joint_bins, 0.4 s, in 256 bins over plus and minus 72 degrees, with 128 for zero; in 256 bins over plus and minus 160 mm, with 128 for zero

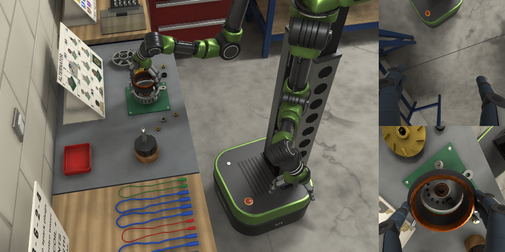R joints 2 6 108 -24 -82 -144, 538 -277 126, -1 1 -100, -76 65 1, 117, tips 0 -67 146, 12 67 147, -12 67 147. L joints 52 -14 124 -42 -106 -101, 199 480 101, 0 0 -100, -81 59 0, 126, tips 0 75 145, 12 -74 147, -12 -74 147. Torso joints 676. Base. Camera 798 1129 1439, -20 -62 -76, -94 34 -3

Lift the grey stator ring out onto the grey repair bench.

124 136 134 125 113 126 206 128 128 128 128 128 128 128 128 128 128 128 128 128 128 128 255 128 128 128 128 128 128 128 128 128 128 128 128 128
